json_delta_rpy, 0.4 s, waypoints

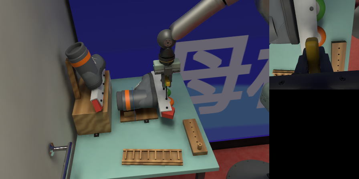R 579 -101 199, 0 0 -100, -100 1 0, 17. Base. Camera 750 792 833, -2 -81 -58, -99 8 -7

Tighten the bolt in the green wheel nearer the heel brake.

{"arm": {"position": {"x": 0.0, "y": 0.0, "z": 4.0}, "rotation": {"roll": 0.0, "pitch": 0.0, "yaw": 3.4}, "grip": 0.00}, "base": {"forward": 0.5, "left": 0.0, "turn_left": 0.0}}
